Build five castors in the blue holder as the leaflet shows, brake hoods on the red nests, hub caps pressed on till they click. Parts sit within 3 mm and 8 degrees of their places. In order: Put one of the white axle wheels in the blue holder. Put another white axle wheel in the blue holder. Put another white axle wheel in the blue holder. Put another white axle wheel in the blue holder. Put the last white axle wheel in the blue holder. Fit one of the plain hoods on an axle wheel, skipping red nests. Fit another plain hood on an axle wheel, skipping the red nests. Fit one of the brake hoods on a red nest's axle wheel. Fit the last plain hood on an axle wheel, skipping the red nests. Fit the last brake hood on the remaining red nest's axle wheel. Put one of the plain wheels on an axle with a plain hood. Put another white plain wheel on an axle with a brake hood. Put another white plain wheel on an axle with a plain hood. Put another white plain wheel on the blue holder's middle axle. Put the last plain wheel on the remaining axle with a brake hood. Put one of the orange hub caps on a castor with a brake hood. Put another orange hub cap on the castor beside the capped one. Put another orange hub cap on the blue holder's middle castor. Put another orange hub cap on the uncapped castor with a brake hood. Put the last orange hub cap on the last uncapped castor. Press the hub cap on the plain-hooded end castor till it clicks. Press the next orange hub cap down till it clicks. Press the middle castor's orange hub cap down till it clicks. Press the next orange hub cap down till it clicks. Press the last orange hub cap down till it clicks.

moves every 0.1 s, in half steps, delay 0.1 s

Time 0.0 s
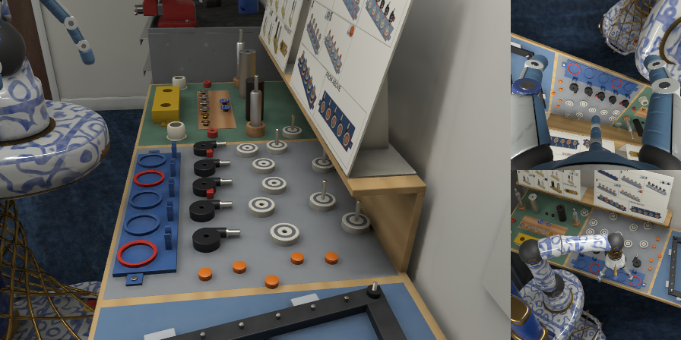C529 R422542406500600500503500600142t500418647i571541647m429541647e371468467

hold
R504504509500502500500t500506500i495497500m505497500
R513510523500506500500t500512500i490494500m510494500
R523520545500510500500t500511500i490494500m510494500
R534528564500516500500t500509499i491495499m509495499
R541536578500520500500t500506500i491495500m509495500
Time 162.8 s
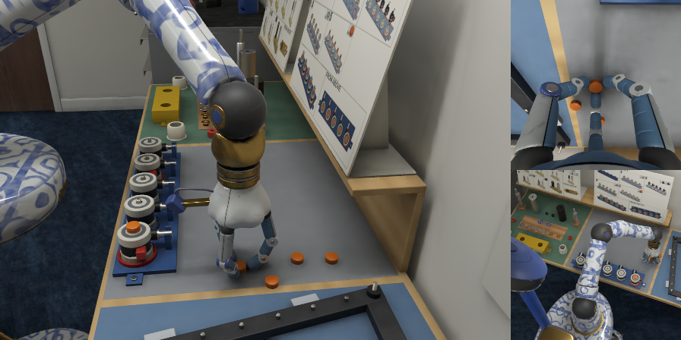C529 R496614387500600500539500592023t500481647i517510647m483510647e443510433

Rt500506500i495497500m505497500
Rt500506500m505497500
Rt500503498i497498498m504498498
Rt500505497i494496496m506496496
R497500502t500504497
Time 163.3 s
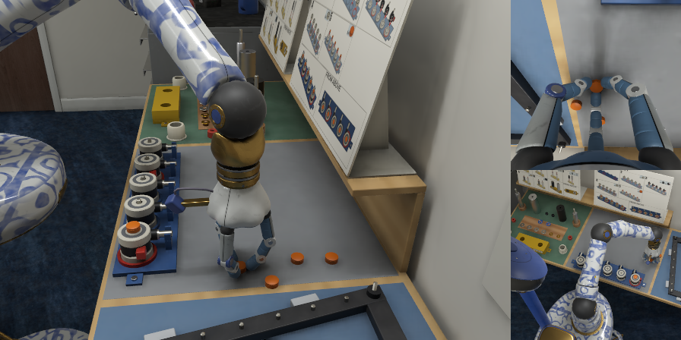C529 R496614387501600500539500592017t500484647i515509647m485509647e443510433

R495488503i495497497
R482472512e482470505
R461464524
R443460534
R430458543
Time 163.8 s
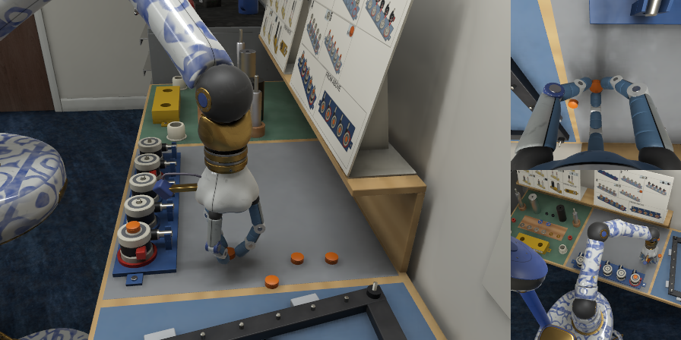C529 R488607391501600500539500592017t500484647i515508646m485508646e436501437

R422458548
R418460551
R419462552
R419462552
R421470551
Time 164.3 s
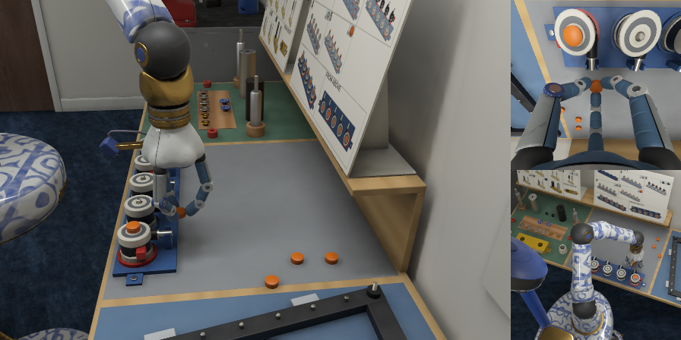C529 R467597404501600500539500592017t500484647i515508646m485508646e416485444

R424484549e423460504
R438496537
R456504525
R474504515
R490502507
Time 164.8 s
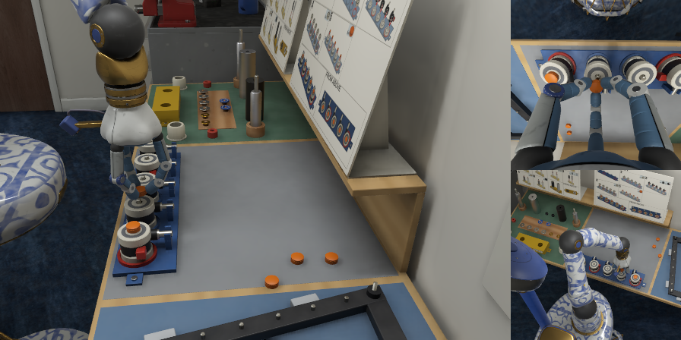C529 R452596413500600500539500592017t500484647i515508646m485508646e402478444

hold
hold
R500506500
R500512500
R502514499
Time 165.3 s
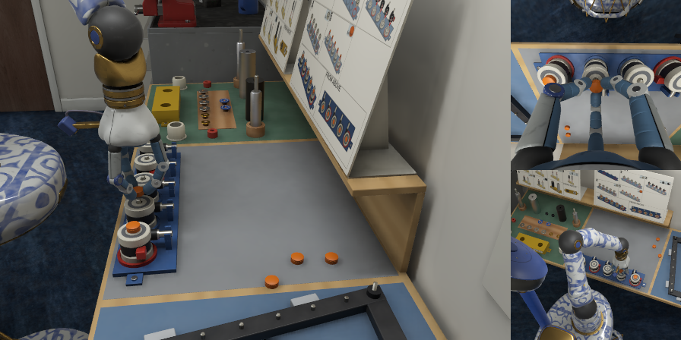C529 R452598413500600500539500592017t500484647i515508646m485508646e403478445

R501514497
R499512498
R500510500i495497498m505498498
hold
hold
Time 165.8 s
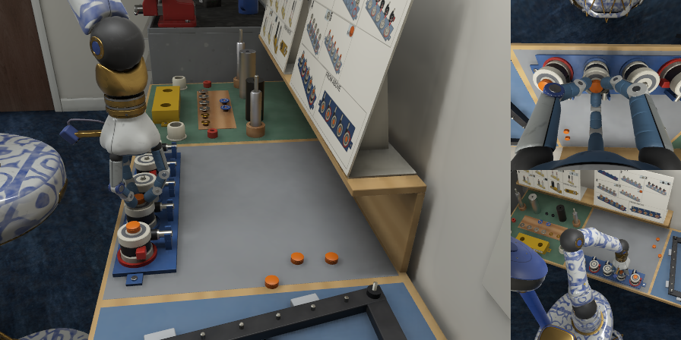C529 R452600413500600500539500592017t500484647i515508646m486509646e405479445

hold
Rt500504498i496498498m504498498
Rt500501499i499499499m501499499
Rt500499500i501500500m499500500
Rt500499500i501501500m499501500
Rt500498500i502501500m498501500
Rt500497500i502502500m498501500
Rt500496500i503502500m497502500
Rt500496500
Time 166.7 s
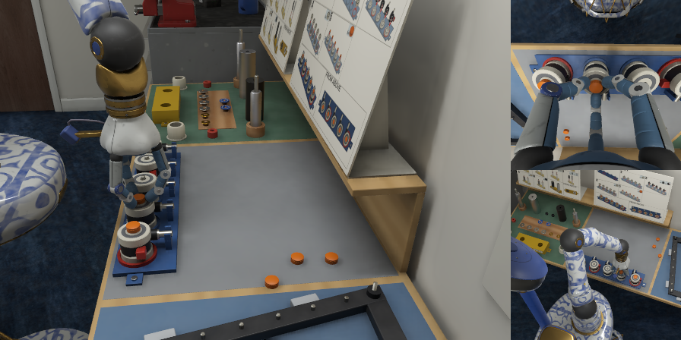C529 R452600413500600500539500592024t500480647i517510646m483510646e405479445

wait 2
Rm499500500
hold
R500496500
R500486500
R505474497
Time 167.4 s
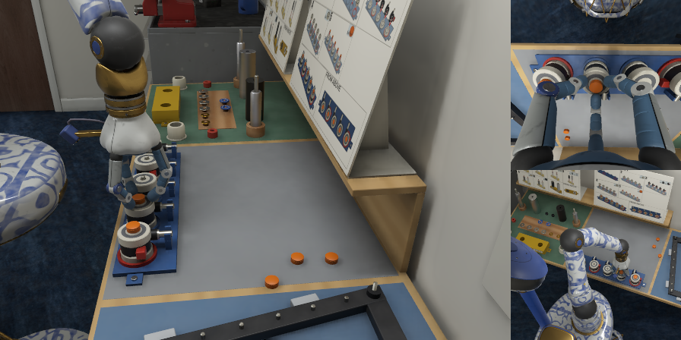C529 R452599413500600500539500592028t500478647i519511646m481511646e404479445

R522472485
R541478475
R564488459
R583494448
R592506443
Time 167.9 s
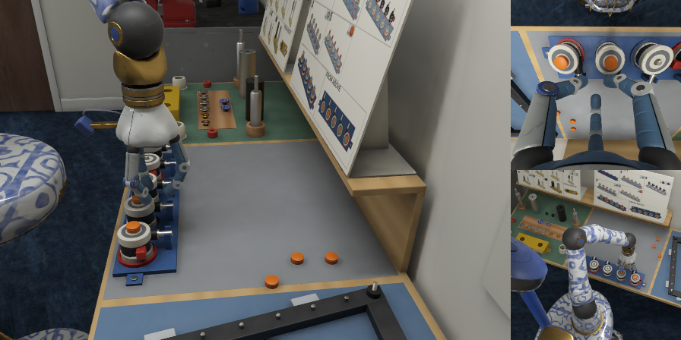C529 R465594405500600500539500592029t500477647i519511646m481511646e413483444

R592518443
R589532442
R589540442
R587538443
R588534445
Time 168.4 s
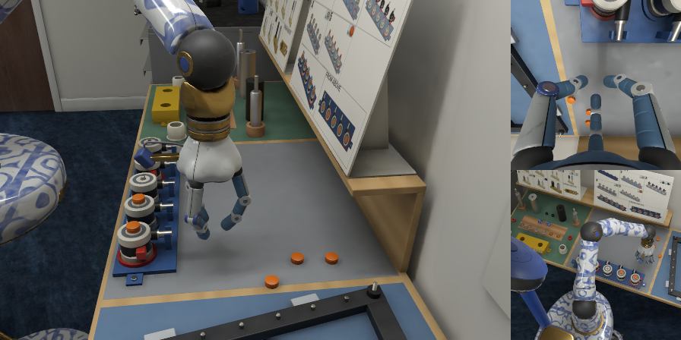C529 R490602390499600500539501592029t500477647i519511646m480511646e436501437

R585532447
R577530450
R557524463501500497500
R536518475
R519510489
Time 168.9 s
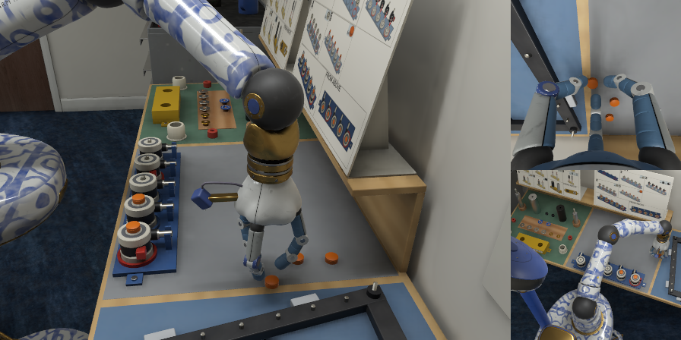C529 R508609379499600500540500592029t500477647i519511646m480511646e448517425

hold
hold
hold
hold
R500510500
R500522500
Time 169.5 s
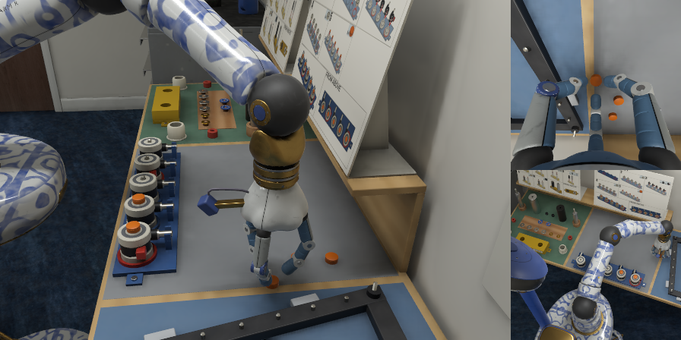C529 R508610379500600500540500592029t500477647i519511646m480511646e448517425

R500528500
R500526500
hold
R499504498
Ri501500501
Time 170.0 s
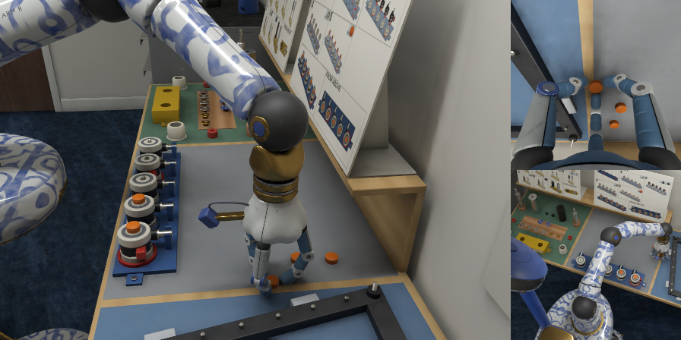C529 R508614379500600500539500592028t500478647i519511646m481511646e449520425

R500504500
Rt500502500i499499500m501499500
Rt500505500i497498500m503498500
hold
Rt500505500i497498500m503498500
Rt500505500i497498500m503498500
Rt500505500i497498500m503498500
Rt500505500i497498500m504498500
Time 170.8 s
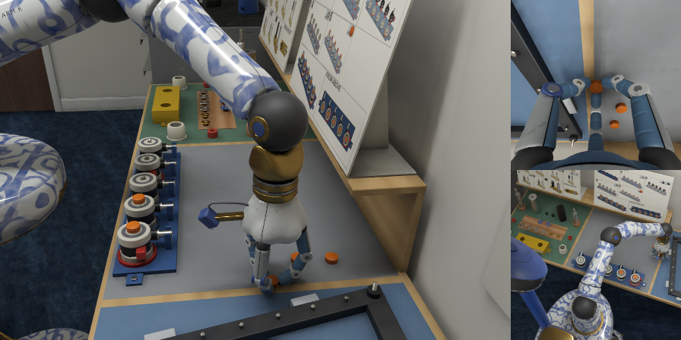C529 R508614379500600500540500592019t500484647i515509646m484509647e449520425

Rt500502499i497498499m503498499
R499504503t500504497i495497497m505497497
R498494504
R491482508e491478504
R474472525i496498498
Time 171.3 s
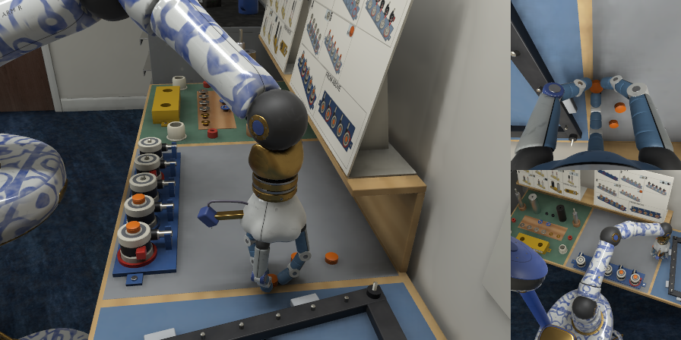C529 R507613380500600500540500592017t500485646i514508646m485509646e448518425

R454472543
R438470559
R430470567
R423470572
R423472572
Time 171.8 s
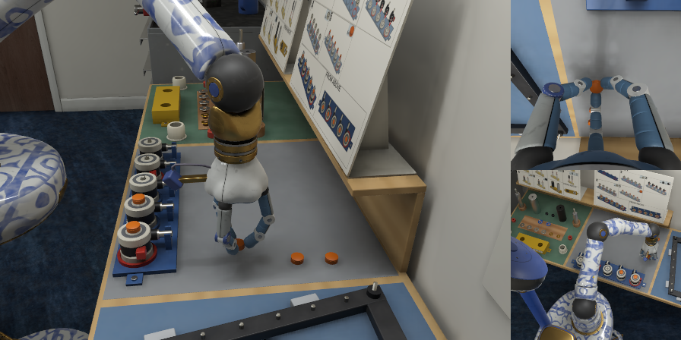C529 R491605395501600500540500592017t500485646i515508646m485509646e436501439

R422474574
R424474576
R425474575e420446532
R425472575
R422472574
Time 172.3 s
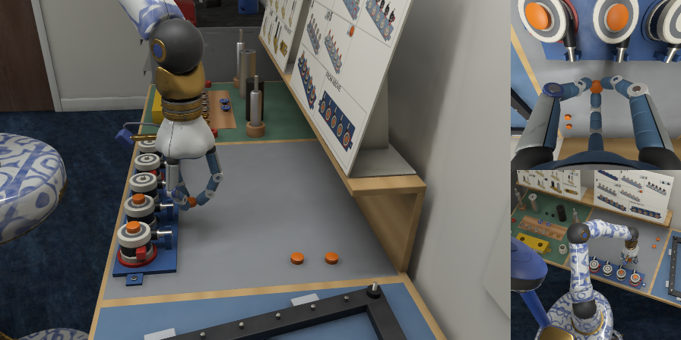C529 R470598414501600500539500592017t500485646i515508646m485509646e415486448

R422476574
R426486569
R433496565
R450502548
R466506532500500500500
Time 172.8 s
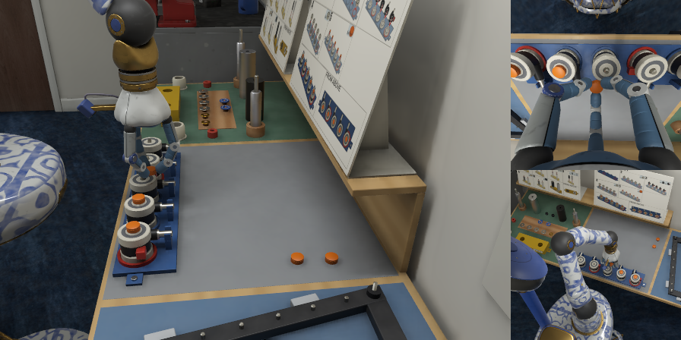C529 R452595431500600500539500592017t500485646i515508646m485509646e395478451

R483506514
R493502504501500502500
R500500500
hold
hold
